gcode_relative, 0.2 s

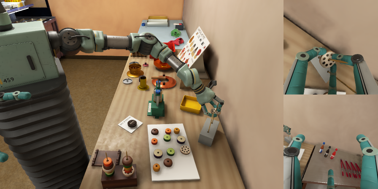R 500 -5 506, 63 77 -7, 76 -63 -14, 142, tips 0 -82 147, 71 41 147, -71 41 147. L 433 803 153, 45 48 -75, 65 39 65, 28, tips 0 12 139, 26 -6 144, -26 -6 144. Base. Camera 886 129 764, -73 38 -57, 47 88 -2

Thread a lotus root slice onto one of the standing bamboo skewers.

T2 G91 G1 X0.0 Y0.0 Z0.0 A0.0 B0.0 C0.0 S13.4
